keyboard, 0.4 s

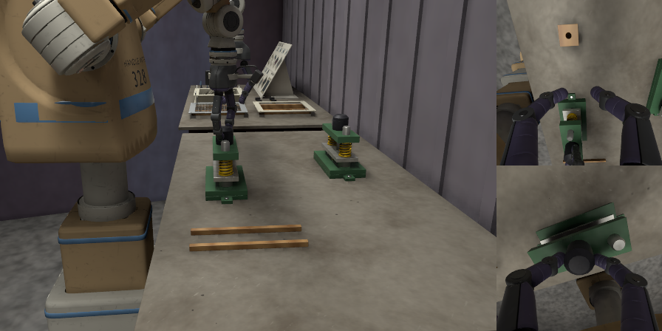R -54 230 996, 0 100 0, -30 0 -95, 33, tips 0 -25 146, 0 25 146. L -41 188 1201, 0 100 0, 100 0 7, 30, tips 0 23 146, 0 -23 146. Base. Camera 360, 0 30 95, 100 0 0

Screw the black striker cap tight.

R> e10 x15
